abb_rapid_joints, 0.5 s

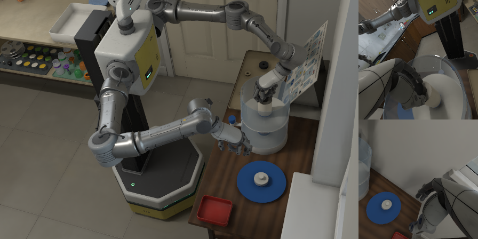R joints 69 90 -55 102 -97 66 -147, 607 -379 1100, 0 0 -100, 100 1 0, 67, tips 12 9 134, 26 92 136, 7 93 136, -11 43 71. L joints 93 21 -67 54 127 -97 -88, 656 -41 1035, 0 0 -100, 81 59 0, 30, tips 15 -26 134, 26 -73 135, 7 -73 135, -11 -43 71. Torso joints 700. Base. Camera 866 -1249 2382, -30 57 -76, 94 32 -13
T_ROB_R: MoveAbsJ [69.0,90.1,-54.6,102.5,-97.1,65.8,-146.9], vmax, fine, tool0;
T_ROB_R: g_MoveTo 67.4;
T_ROB_R: Set_thumb [11.8,9.1,134.0];
T_ROB_R: Set_index [25.8,92.3,135.6];
T_ROB_R: Set_middle [7.3,93.2,135.6];
T_ROB_R: Set_ring [-10.9,43.5,70.9];
T_ROB_L: MoveAbsJ [93.1,21.1,-67.2,53.7,127.3,-96.9,-88.0], vmax, fine, tool0;
T_ROB_L: g_MoveTo 30.4;
T_ROB_L: Set_thumb [14.6,-26.5,134.0];
T_ROB_L: Set_index [25.9,-72.6,135.2];
T_ROB_L: Set_middle [6.9,-73.5,135.0];
T_ROB_L: Set_ring [-11.1,-43.1,71.2];
Set_torso [699.9];
Set_base [0.0,0.0,0.0];

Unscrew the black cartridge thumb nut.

T_ROB_R: g_MoveTo 67.6;
T_ROB_R: Set_thumb [11.6,9.2,134.0];
T_ROB_R: Set_index [25.8,92.5,135.6];
T_ROB_R: Set_middle [7.2,93.3,135.6];
T_ROB_R: Set_ring [-11.0,43.6,70.7];
T_ROB_L: g_MoveTo 9.5;
T_ROB_L: Set_thumb [16.8,-48.6,128.2];
T_ROB_L: Set_index [24.6,-59.9,132.7];
T_ROB_L: Set_middle [5.9,-61.3,131.5];
T_ROB_L: Set_ring [-11.1,-43.1,68.2];
Set_base [0.0,0.1,0.0];
